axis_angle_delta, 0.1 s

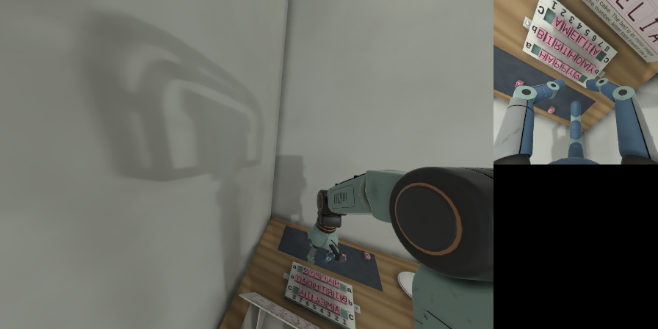R 447 -86 169, 1 0 -100, 44 90 0, 38, tips 0 -27 147, 24 14 147, -23 13 146. Base. Camera 65 203 742, 90 -7 -44, -7 -100 0

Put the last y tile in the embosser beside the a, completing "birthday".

position: -0.8 -2.5 0.7; rotation: 0.00 0.02 -1.00 22.5; gripper: 3.8; thumb: 0.0 0.1 0.0; index: 0.0 0.0 0.0; middle: 0.1 0.0 0.0
base: 0.0 0.0 0.0
